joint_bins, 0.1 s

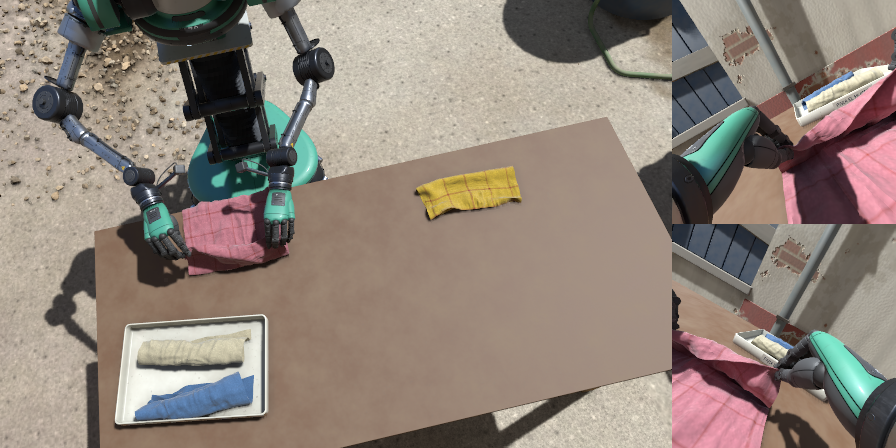R joints 60 41 -64 89 1 -30 75, 696 -124 897, 56 26 -79, 80 7 60, 0, tips 15 42 126, 22 53 126, 4 47 126, -13 47 122, -28 49 109. L joints 40 19 -33 82 7 -29 36, 707 93 864, 55 -26 -79, -81 7 -59, 0, tips 15 -38 126, 20 -52 126, 4 -51 126, -13 -46 122, -27 -49 109. Torso joints 229. Base. Camera 1298 234 2154, -42 2 -91, 20 98 -7

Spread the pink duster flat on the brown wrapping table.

120 129 132 132 119 129 133 0 128 128 128 128 128 128 128 128 128 128 128 128 128 128 128 123 127 130 130 122 132 129 0 128 128 128 128 128 128 128 128 128 128 128 128 128 128 128 128 128 128 128
